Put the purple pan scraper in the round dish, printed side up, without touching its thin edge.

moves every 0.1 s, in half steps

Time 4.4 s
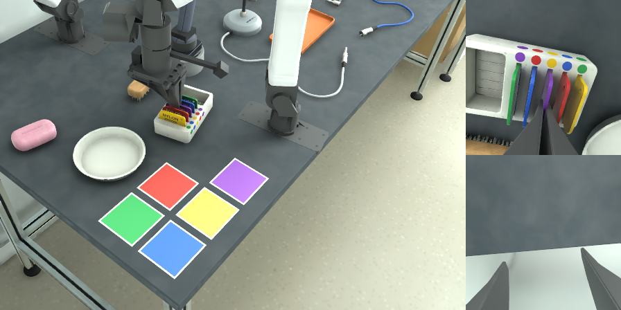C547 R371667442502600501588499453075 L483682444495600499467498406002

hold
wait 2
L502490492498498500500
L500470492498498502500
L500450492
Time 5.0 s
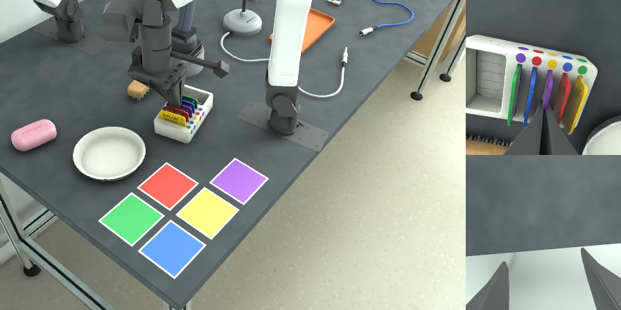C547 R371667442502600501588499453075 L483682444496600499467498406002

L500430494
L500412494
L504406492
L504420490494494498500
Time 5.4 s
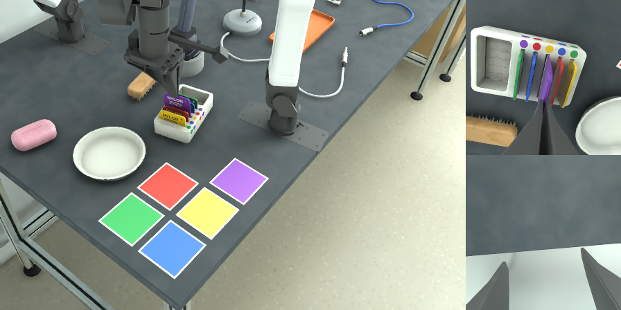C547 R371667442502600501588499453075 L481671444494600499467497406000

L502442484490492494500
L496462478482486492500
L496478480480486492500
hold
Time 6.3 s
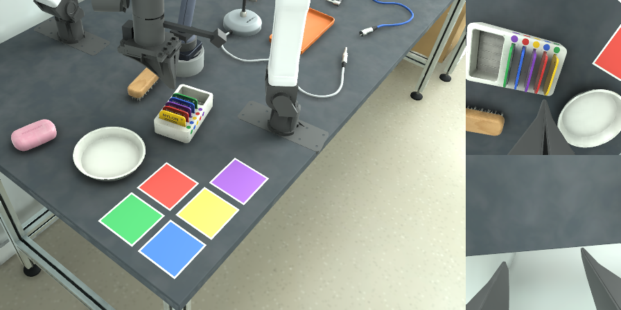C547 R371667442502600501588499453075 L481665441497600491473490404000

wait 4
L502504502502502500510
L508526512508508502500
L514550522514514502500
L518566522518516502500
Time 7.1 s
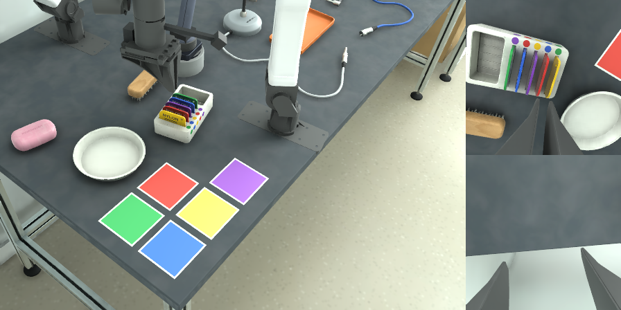C547 R371667442502600501588499453075 L481666442497600492472491404010

L510564520518516504500
L496544514
hold
hold
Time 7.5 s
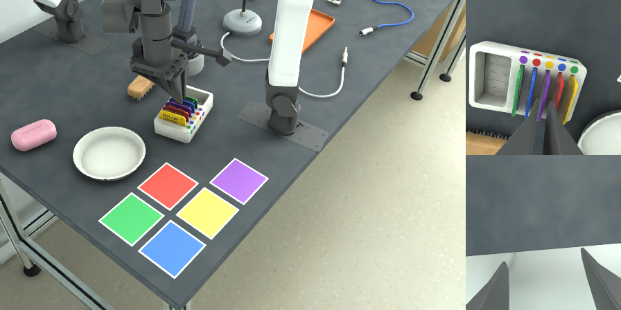C547 R371667442502600501588499453075 L485676444500600498467498406010

hold
L488512502504504510500
L488526502506504510500
L492540502
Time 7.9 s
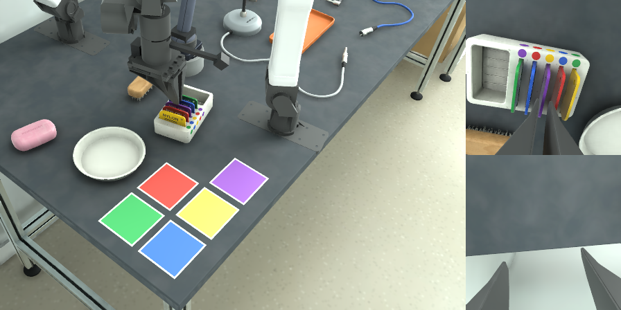C547 R371667442502600501588499453075 L483677444496600500465498406010

L494546500504502504500
L492538500
hold
hold
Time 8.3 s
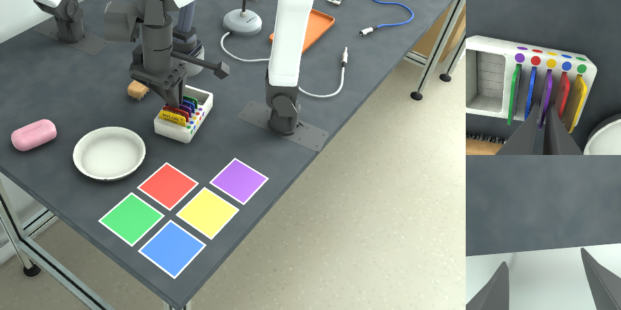C547 R371667442502600501588499453075 L483682444494600501465499406010

L498514500502500500490
hold
hold
hold
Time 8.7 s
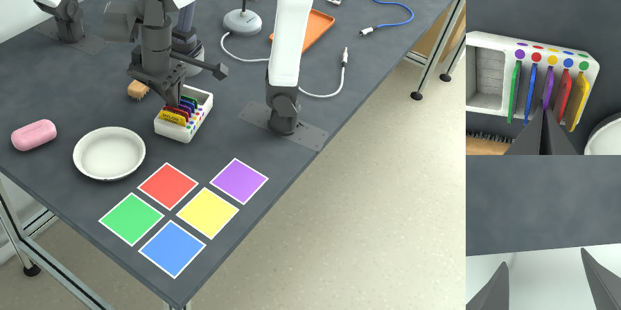C547 R371667442502600501588499453075 L482682445493600501465499406002

hold
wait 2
L498492498502500502500
L496472498502500504500
L494452498502500506500
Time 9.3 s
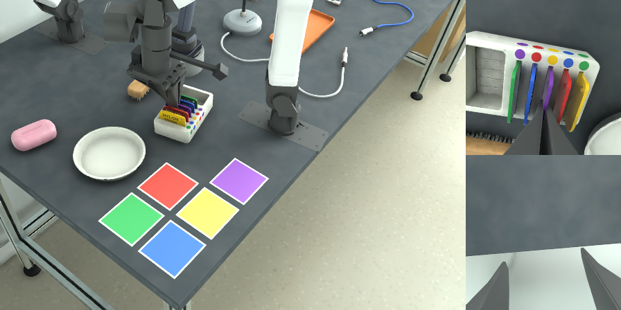C547 R371667442502600501588499453075 L482682445493600501465499406002

L496432498
L496412498
L498404498500500506500
L494418492496498502500
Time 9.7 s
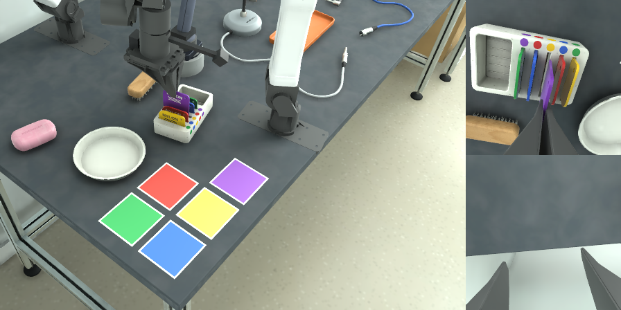C547 R371667442502600501588499453075 L481673445491600502465498406002

L496440488492492496500
L492462480482486492500
L486478474472480492500
L472488466464476494500
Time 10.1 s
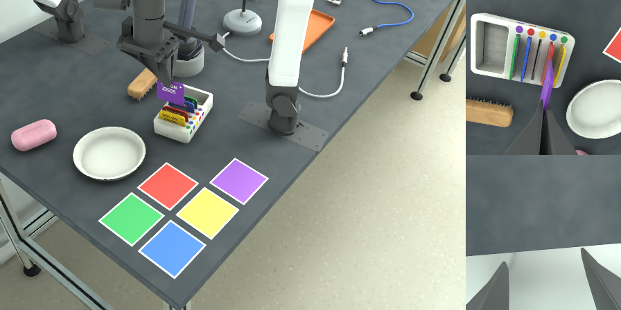C547 R371667442502600501588499453075 L478665443491599495469493405002

L460494458458472498500
L442496448456470504500
L428502441456468510500
L421508433454466510500
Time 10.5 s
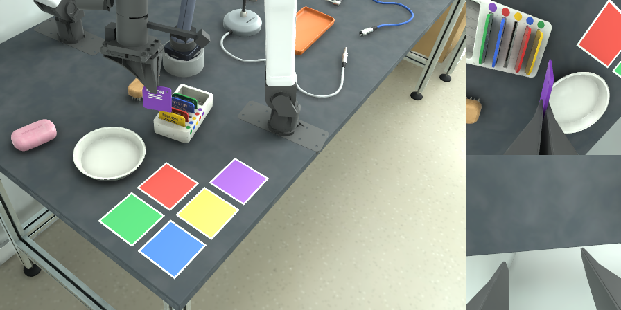C547 R371667442502600501588499453075 L471666437493597477481476405002

L421516429454466512500
L421522429454466510500
L425528427452466510500
L427532427452466510500
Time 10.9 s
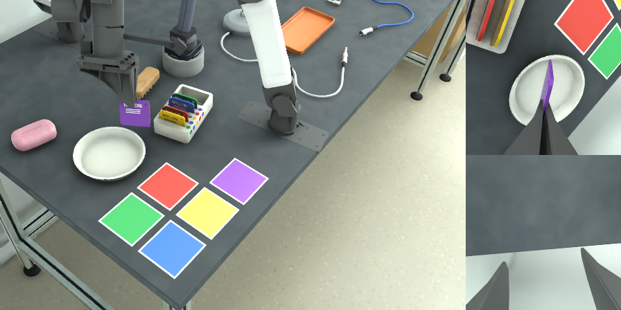C547 R371667442502600501588499453075 L461670428496591458494458410002

L429538429452468510500
L433544433452468510500
L440548438454468512500
L450546446458470512500
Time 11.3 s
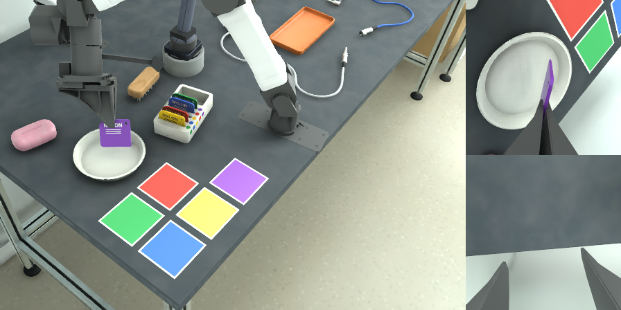C547 R371667442502600501588499453075 L453676422500582443505443418002

L462540456462474510500
L474524466
L482510476
hold
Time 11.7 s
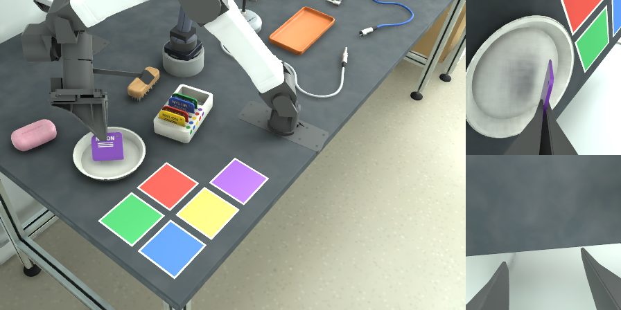C547 R371667442502600501588499453075 L449682418504574433513433427002

hold
L494508484490496508500
L498520482488496508500
L500526480488496508500
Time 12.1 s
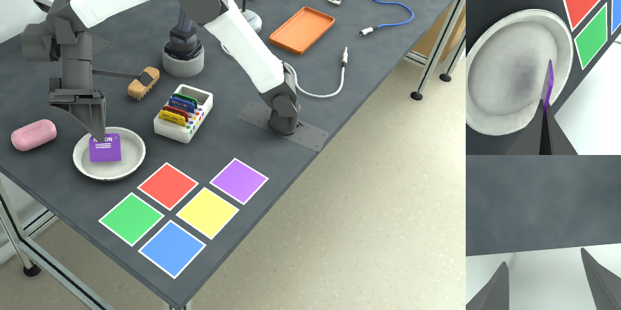C547 R371667442502600501588499453075 L449682417503572431516431429002

L506526480488496506500
hold
hold
hold
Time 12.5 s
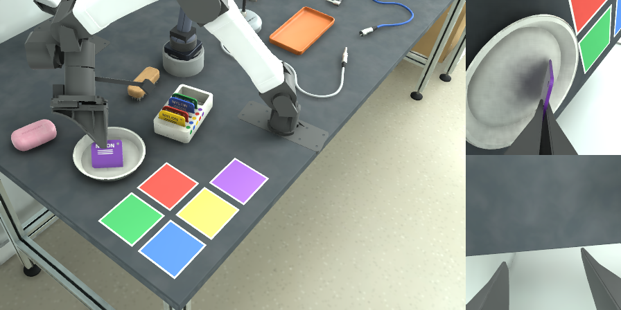C547 R371667442502600501588499453075 L449685416503570429516430431002

L500500486
hold
L504500488494496502516
hold
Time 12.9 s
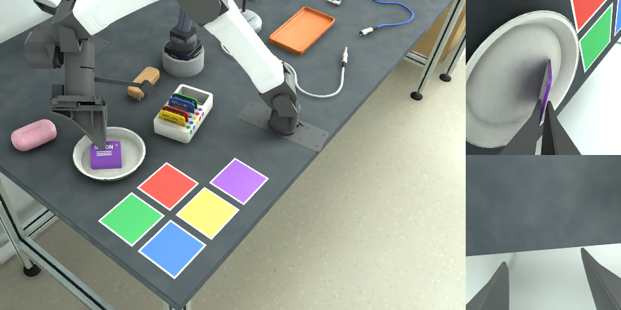C547 R371667442502600501588499453075 L449685416502570428518429431016

hold
L504500490496498500500
L504502494
L500516508498500500500
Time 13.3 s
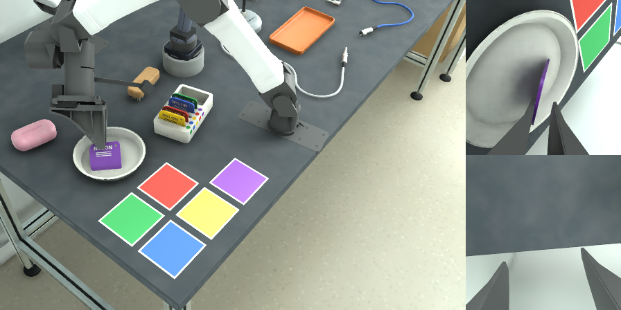C547 R371667442502600501588499453075 L449685415502570428518429432018

L496530526
L496536536500502500500
L498536540502500496500
L498530544504500496500
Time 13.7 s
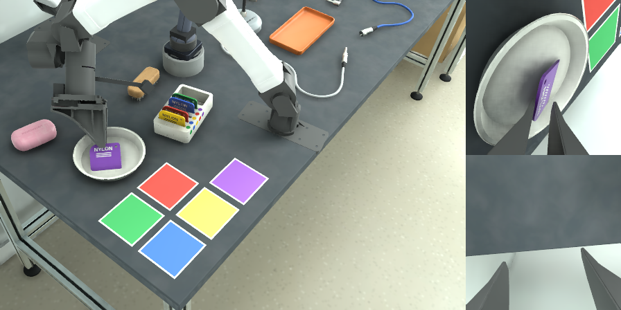C547 R371667442502600501588499453075 L448687419501570428517429432018

L498514542504498498500
L494476538506498504500
L492436536506498510516
L494404540506498510500
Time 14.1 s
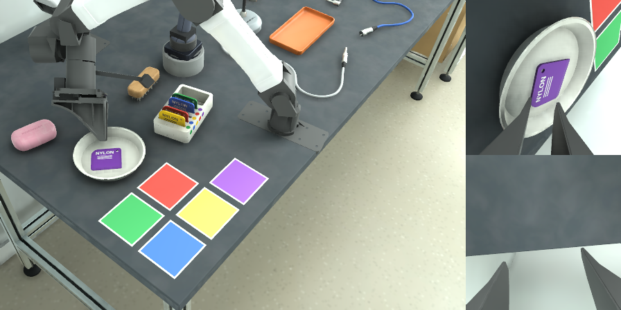C547 R371667442502600501588499453075 L447686424501570429517430431033

L500384544506498508535
L504382548504498504500
L510400546504498496500
L518434534
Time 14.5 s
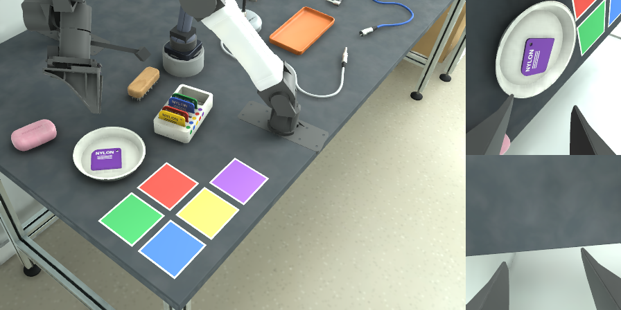C547 R371667442502600501588499453075 L445671430497571430520432430060

hold
hold
L516500508
L508502508
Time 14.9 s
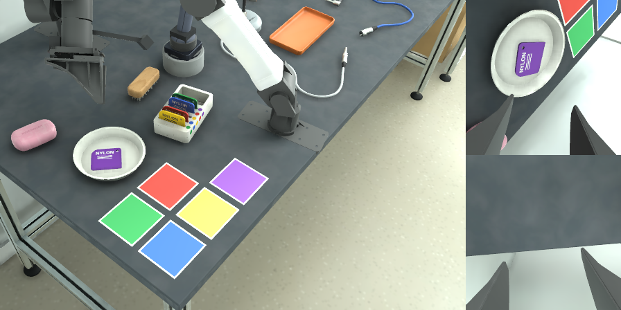C547 R371667442502600501588499453075 L447668431501571430518431430060

hold
hold
hold
hold
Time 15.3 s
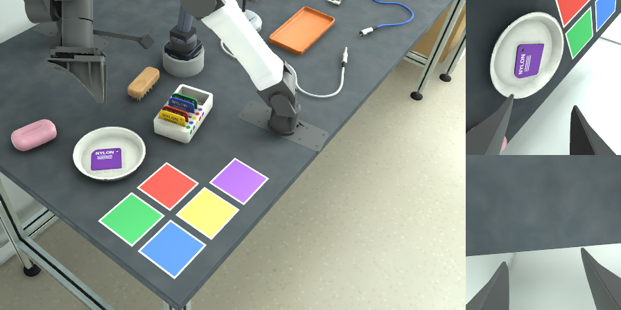C547 R371667442502600501588499453075 L448668431502571430518431430060

hold
hold
hold
hold
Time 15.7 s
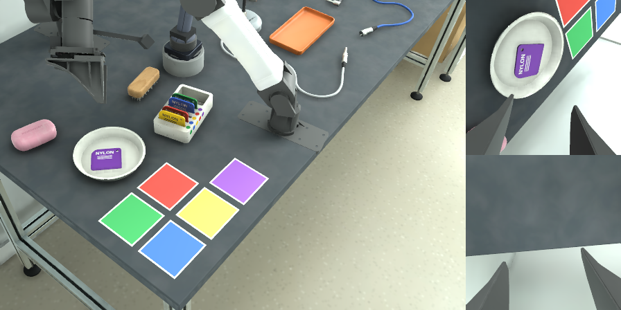C547 R371667442502600501588499453075 L448668431502571430518431430060

done
